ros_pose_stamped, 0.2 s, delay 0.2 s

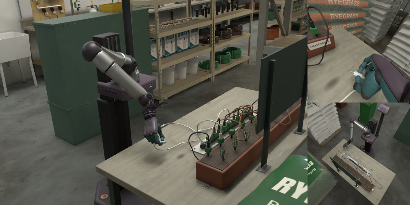R 510 -229 78, 39 20 -90, 45 -89 0, 1, tips 18 35 106, 19 57 108, 6 45 63, -10 43 55, -22 42 51. Base. Camera 1399 -1239 845, -63 68 -38, 75 66 -6
pose: {position: {x: 0.5100, y: -0.2290, z: 0.0778}, orientation: {x: -0.949, y: -0.225, z: -0.216, w: 0.052}}
gripper: {position: 0.0010}
thumb: {thumb_x: 0.0182, thumb_y: 0.0351, thumb_z: 0.1059}
index: {index_x: 0.0188, index_y: 0.0569, index_z: 0.1082}
middle: {middle_x: 0.0065, middle_y: 0.0453, middle_z: 0.0625}
ring: {ring_x: -0.0100, ring_y: 0.0432, ring_z: 0.0554}
little: {little_x: -0.0218, little_y: 0.0415, little_z: 0.0506}
base: {forward: 0.0000, left: 0.0000, turn_left: 0.000}

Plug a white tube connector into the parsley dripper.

pose: {position: {x: 0.5192, y: -0.2697, z: 0.0781}, orientation: {x: -0.975, y: -0.045, z: -0.219, w: 0.012}}
gripper: {position: 0.0000}
thumb: {thumb_x: 0.0190, thumb_y: 0.0451, thumb_z: 0.1010}
index: {index_x: 0.0198, index_y: 0.0469, index_z: 0.1022}
middle: {middle_x: 0.0065, middle_y: 0.0445, middle_z: 0.0632}
ring: {ring_x: -0.0099, ring_y: 0.0428, ring_z: 0.0556}
little: {little_x: -0.0214, little_y: 0.0415, little_z: 0.0506}
base: {forward: 0.0001, left: 0.0002, turn_left: 0.000}
